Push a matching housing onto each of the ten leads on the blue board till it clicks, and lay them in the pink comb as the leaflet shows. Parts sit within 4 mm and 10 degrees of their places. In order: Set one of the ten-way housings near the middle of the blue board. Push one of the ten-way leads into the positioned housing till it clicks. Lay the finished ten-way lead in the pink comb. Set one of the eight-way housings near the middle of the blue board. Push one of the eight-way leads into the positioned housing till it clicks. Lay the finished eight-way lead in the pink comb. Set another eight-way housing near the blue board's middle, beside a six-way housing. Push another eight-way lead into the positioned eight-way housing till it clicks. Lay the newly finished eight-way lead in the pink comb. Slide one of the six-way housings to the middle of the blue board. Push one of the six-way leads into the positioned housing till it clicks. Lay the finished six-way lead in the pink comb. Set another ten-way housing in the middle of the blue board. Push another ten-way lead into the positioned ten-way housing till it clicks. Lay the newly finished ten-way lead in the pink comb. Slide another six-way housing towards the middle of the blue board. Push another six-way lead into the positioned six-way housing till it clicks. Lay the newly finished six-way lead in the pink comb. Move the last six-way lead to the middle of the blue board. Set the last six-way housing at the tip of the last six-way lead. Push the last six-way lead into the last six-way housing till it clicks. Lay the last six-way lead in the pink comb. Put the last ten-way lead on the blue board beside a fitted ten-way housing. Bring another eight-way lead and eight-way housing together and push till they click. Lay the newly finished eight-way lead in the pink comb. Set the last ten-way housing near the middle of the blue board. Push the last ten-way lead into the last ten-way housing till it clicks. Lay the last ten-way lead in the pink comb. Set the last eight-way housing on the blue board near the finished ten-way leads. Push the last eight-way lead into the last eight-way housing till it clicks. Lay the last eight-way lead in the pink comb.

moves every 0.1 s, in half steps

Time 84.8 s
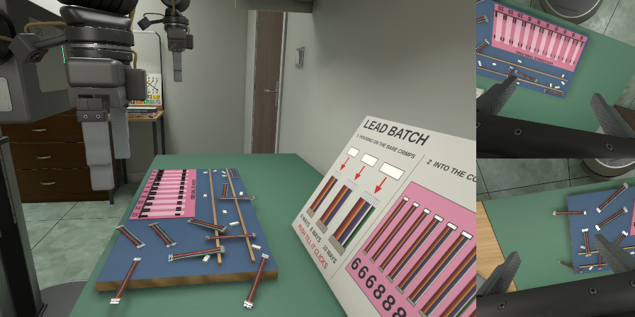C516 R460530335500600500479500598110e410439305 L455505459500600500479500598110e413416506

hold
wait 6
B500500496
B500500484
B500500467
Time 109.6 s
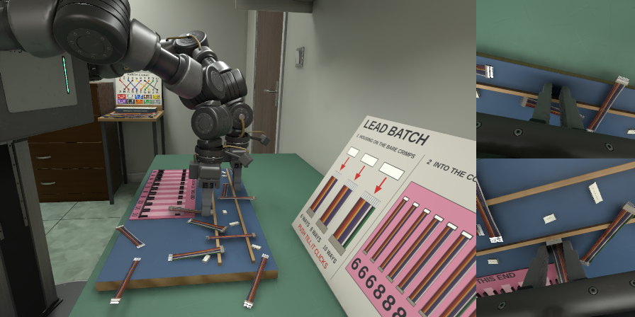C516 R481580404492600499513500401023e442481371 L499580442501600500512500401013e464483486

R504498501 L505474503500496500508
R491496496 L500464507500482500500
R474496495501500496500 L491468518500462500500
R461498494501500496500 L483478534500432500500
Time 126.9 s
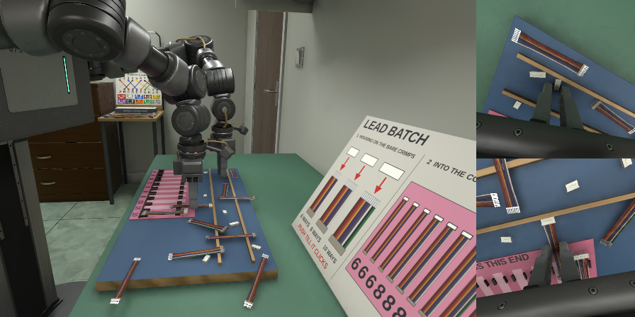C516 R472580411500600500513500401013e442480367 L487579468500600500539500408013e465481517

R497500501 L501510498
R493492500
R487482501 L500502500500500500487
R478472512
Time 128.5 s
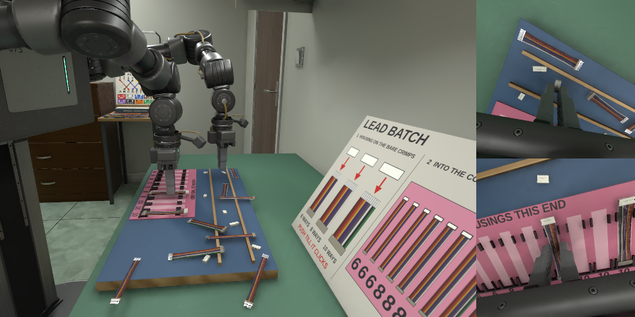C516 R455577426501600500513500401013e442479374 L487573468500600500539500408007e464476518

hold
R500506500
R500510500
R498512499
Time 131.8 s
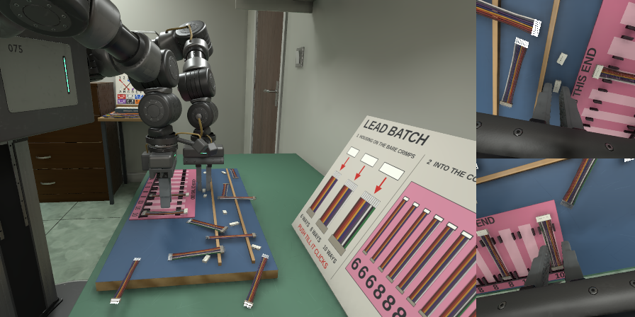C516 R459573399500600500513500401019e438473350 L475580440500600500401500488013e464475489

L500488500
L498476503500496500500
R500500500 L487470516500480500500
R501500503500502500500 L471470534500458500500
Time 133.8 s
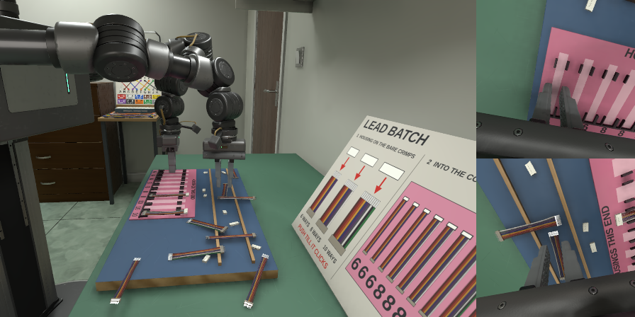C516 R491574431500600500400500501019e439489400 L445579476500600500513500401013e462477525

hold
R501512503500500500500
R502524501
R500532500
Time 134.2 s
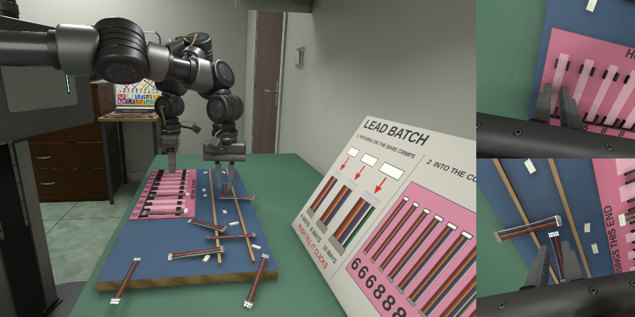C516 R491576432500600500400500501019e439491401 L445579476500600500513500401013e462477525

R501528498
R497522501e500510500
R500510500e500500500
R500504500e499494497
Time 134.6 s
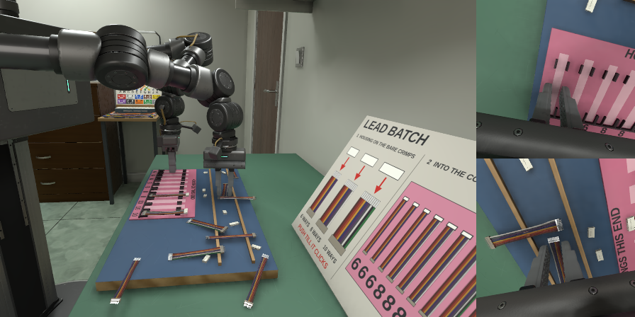C516 R491580431500600500400500501019e439493401 L445579476500600500513500401013e463477525

R499502502500500500481
hold
hold
hold
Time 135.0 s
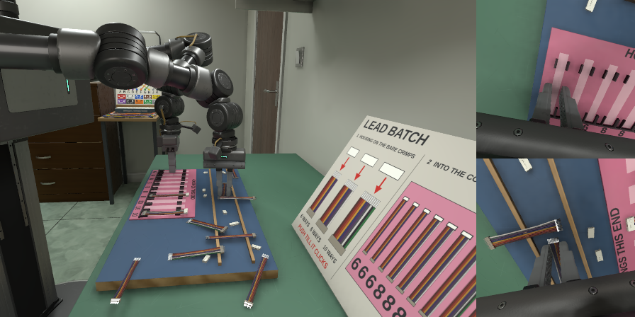C516 R491580432500600500400500501013e439493401 L445579476500600500513500401013e462477525

R500500500
R502488501
R500476500500498500500
R493468500502484501500
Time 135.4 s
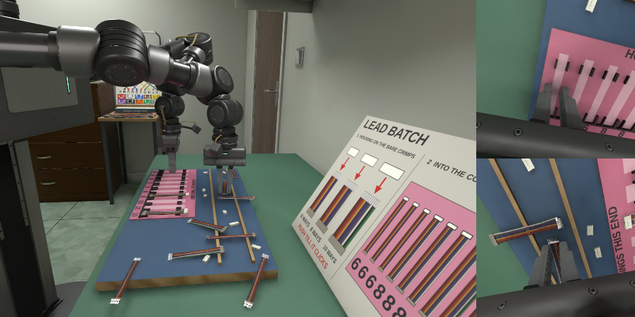C516 R491578432500600500400500500013e439491401 L445580476500600500513500401013e462477525

R482468502502464501500
R471474505503436502500
R460482510504414501500
R453492510505402503500
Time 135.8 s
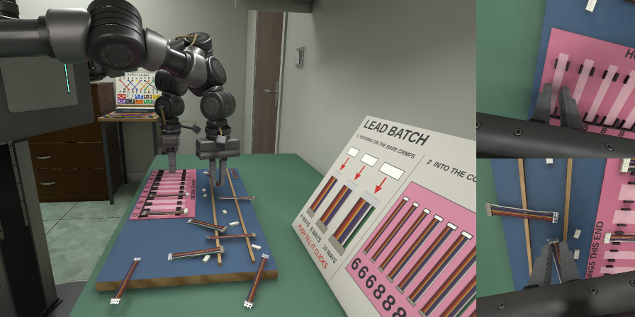C516 R485573433499600502411500455013e440483394 L445579476500600500513500401013e462477525

R450496511505396503500
R450498511504396505500
R450500511504396505500e499484490
R453506510503398507500e499496497
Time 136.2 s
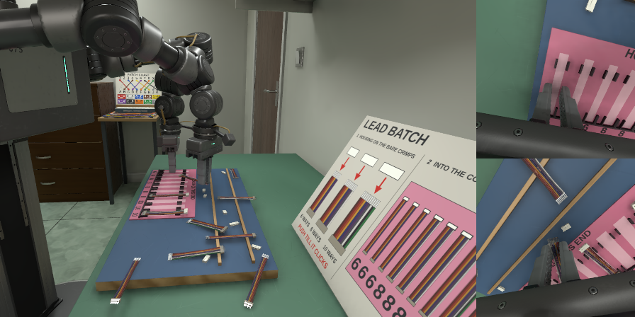C516 R475573435495600502462500407013e440477391 L445579476500600500513500401013e462477525

R456512509501402506500e499504504
R464520508499420504500e500512512
R472524506499444504500e502522508
R486522503501470503500e502520504
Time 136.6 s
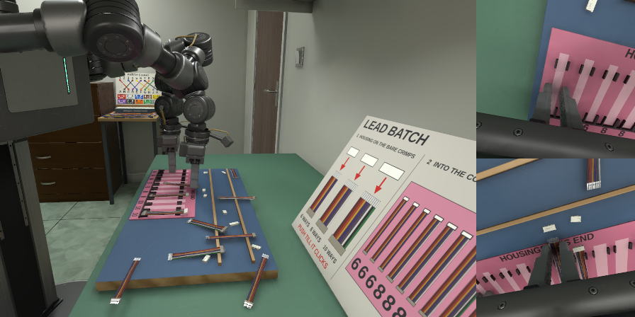C516 R469576436491600499508500400013e440479393 L445579476500600500513500401013e462477525

R494518501e503518499
R500512500e501508503
R500510500e501508503
hold
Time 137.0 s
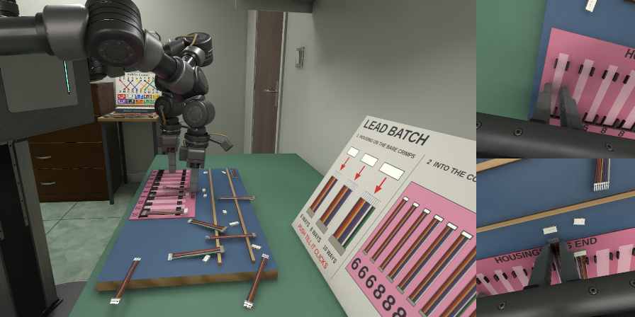C516 R468579437491600499513500401013e440481393 L445579476500600500513500401013e462477525

hold
hold
hold
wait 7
R504500501
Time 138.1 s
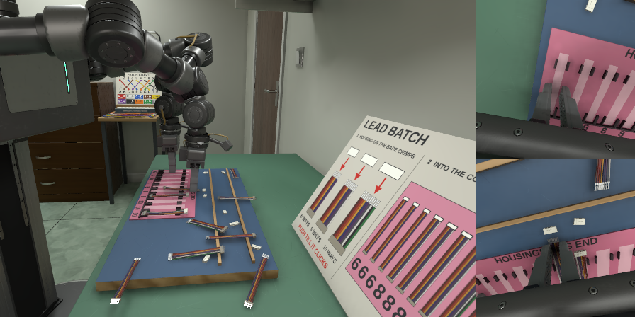C516 R468579437491600499513500401013e440482393 L445579476500600500513500401013e462477525

R511500502
R513500502
R513500502
R512500500499500497500
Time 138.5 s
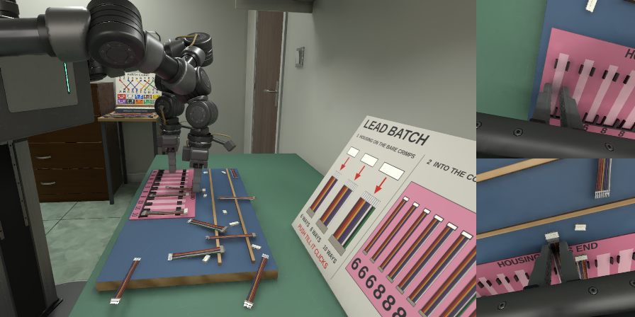C516 R470579437491600499513500401013e440482395 L445579476500600500513500401013e462477525

R511500502
R511500502e502514501
R512500500e502514501
R512502500501500498500e499510504
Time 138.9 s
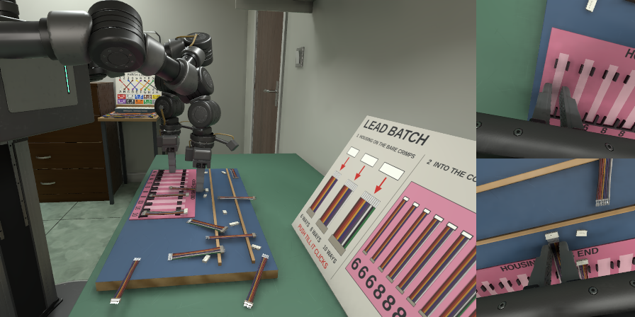C516 R473579437492600499513500401013e440484395 L445579476500600500513500401013e462477525

R512500500e498504506 L500502500
R511500502 L498504499
R511500502499500497500 L498508499
R512498500 L498508499
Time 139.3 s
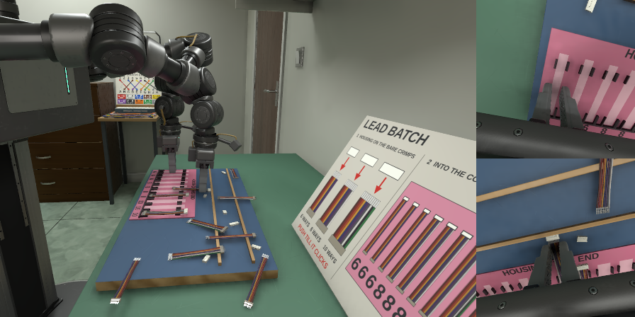C516 R475580438493600499513500401013e440485397 L445580476500600500513500401013e462478525

R512500500 L498512499
R512500500 L498514499
R514500500 L497516501
R518500502 L497520501
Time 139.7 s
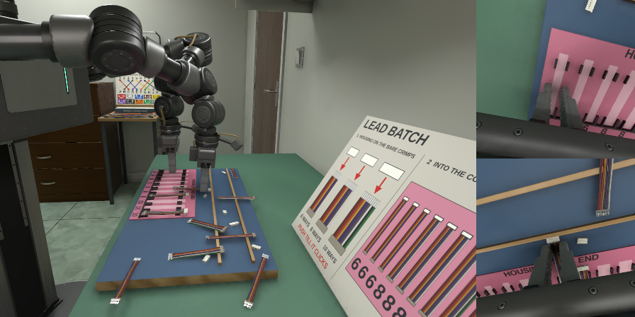C516 R476579438492600499513500401013e439486399 L445580476501600500513500401013e462478525

R522500503 L496522499
R525502502 L496524499
R529502502 L494528498
R531500504e498514506 L494530498
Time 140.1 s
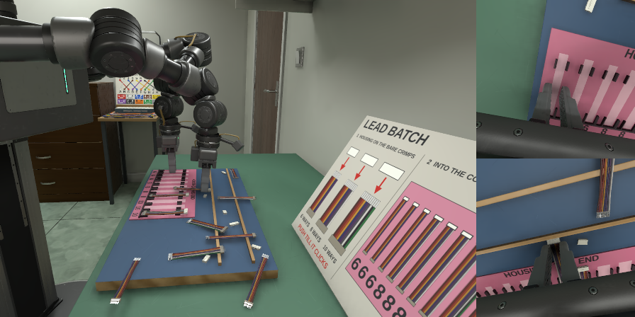C516 R476580438491600498513500401013e439487401 L445580476501600500513500401013e463478525

R531500504e500520507 L493532500
R532500502e502522504
R534500503503500492500e500518500
hold
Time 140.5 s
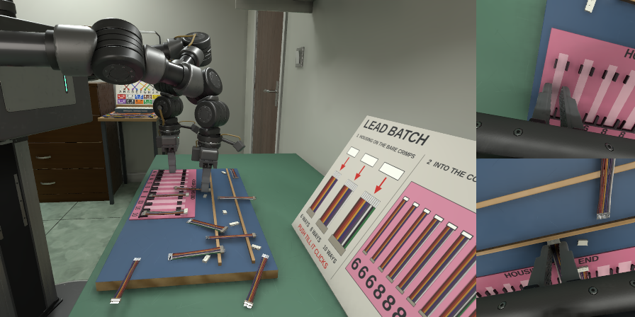C516 R476580438490599498513500401013e438491403 L445580476502600500513500401013e463478524

R532500502
R521500501 L496526499
R510500499501500491514 L496520499
R506500499502500494506 L497514501
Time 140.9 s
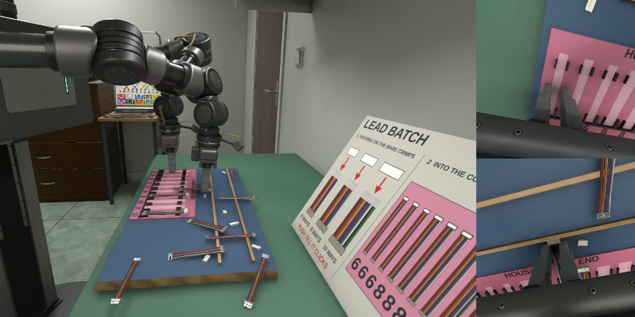C516 R476580438491600499513500401013e439491400 L445580476501600500513500401013e463478525

L498508499
R507498504 L500492500
R504498501 L498476503
R491498499500500493500 L497470515
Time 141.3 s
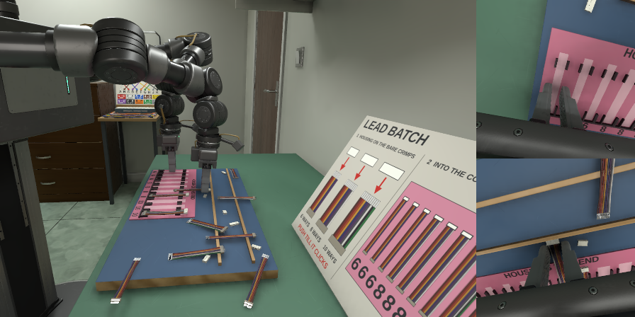C516 R476580438492600499513500401019e440491398 L445579476500600500513500401013e462476525

R474498495502500489500 L497476527
R461498494502500489500 L496482536
R463498495502502489500 L496484536
R475502498e503488478 L496490524
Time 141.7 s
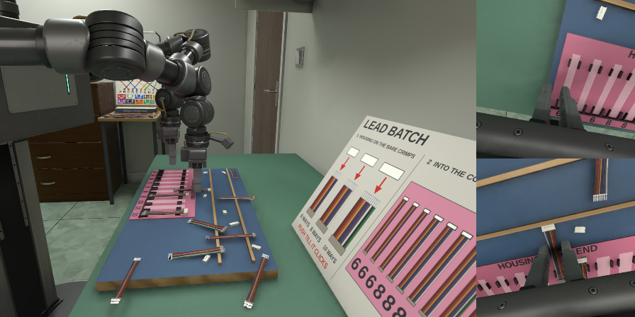C516 R471579437498600500513500401019e442489388 L444574482500600500513500401013e459473533

R488504500e501484491
hold
hold
hold
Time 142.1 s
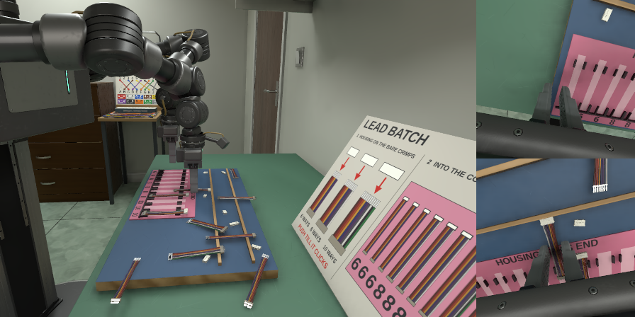C516 R469580437500600500513500401019e442487387 L444573484500600500513500401013e459473534

R500500500500500500481
hold
hold
hold
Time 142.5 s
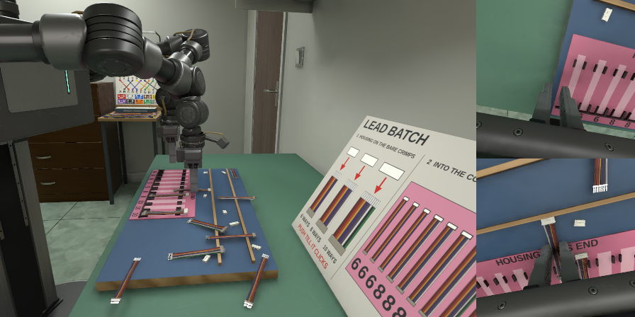C516 R469579437500600500513500401013e442487387 L444573484500600500513500401013e459473534

R498500499
R494490498
R485482497
R466480494
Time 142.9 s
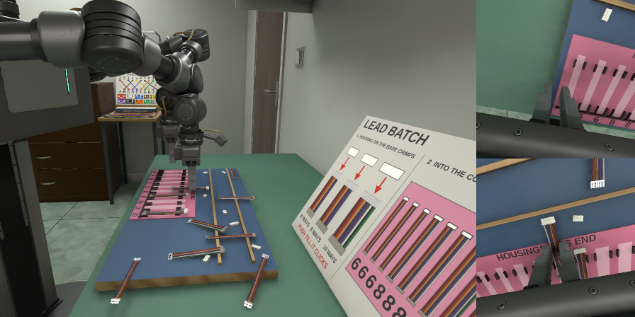C516 R468578437500600500513500401013e442485386 L444573484500600500513500401013e459473534

R445488493
R432492491501500498500
R434494491e500484474
R457502493e499486490
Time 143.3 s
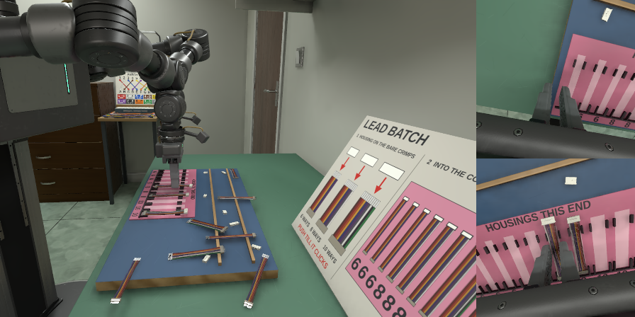C516 R455576435502600501513500401013e442483380 L444573484500600500513500401013e459473534

R482510498e499490502
hold
hold
hold
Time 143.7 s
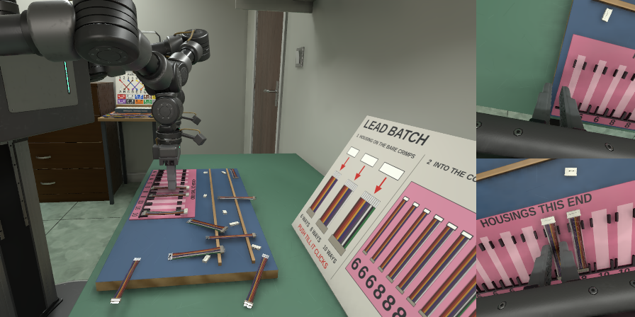C516 R454577435501600501513500401013e442482380 L444573484500600500513500401013e459473534

hold
R499506497498498499500
R501512498
R500514500
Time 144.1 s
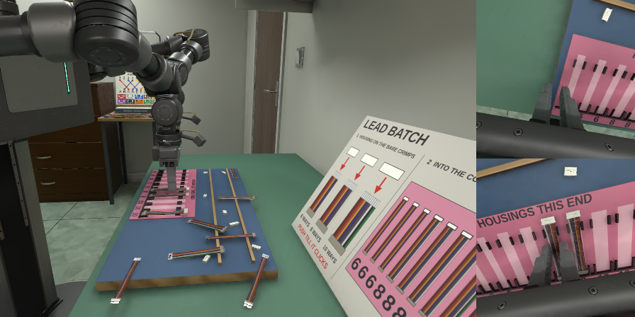C516 R454579435501600500513500401013e442483381 L444573484500600500513500401013e459473534

R500508500501500498514
R498504499501500498506
hold
R500500500
